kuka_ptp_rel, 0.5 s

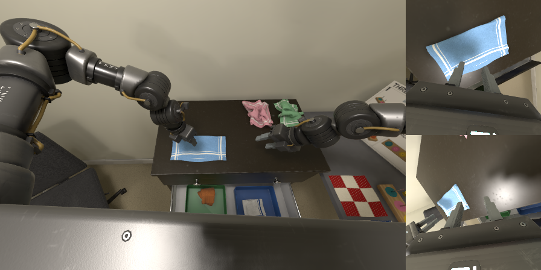R joints 92 57 -122 126 -30 -18 -14, 450 -233 503, 30 46 -84, -28 -80 -53, 48. L joints 94 19 -116 116 -51 -14 -30, 450 72 493, 11 -26 -96, -53 -83 17, 41. Torso joints 932. Base. Camera 120 2 1051, 54 2 -84, 4 -100 0

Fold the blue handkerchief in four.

R: PTP_REL {A1 2.66, A2 0.60, A3 0.53, A4 -1.18, A5 -4.81, A6 3.36, A7 -5.99}
R: GRIP(47.6)
L: PTP_REL {A1 -0.42, A2 -0.87, A3 2.38, A4 -4.38, A5 -0.60, A6 6.32, A7 7.01}
L: GRIP(44.7)
